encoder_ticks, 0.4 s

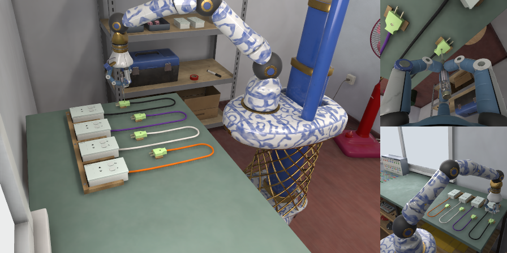R joints 21 42 -6 72 3 66 49, 573 -241 93, 1 -3 -100, 24 -97 3, 7, tips 0 -10 130, 10 4 131, -11 7 130. Torso joints 430. Base. Camera 831 964 686, -36 -76 -54, -92 40 5
2288,2523,1981,2862,2079,2798,2611,7,0,-10,130,10,4,131,-11,7,130,430,0,0,2048

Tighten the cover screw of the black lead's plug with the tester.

2279,2529,1964,2860,2091,2796,2680,20,-1,10,114,-22,-5,98,21,-12,82,430,0,0,2048
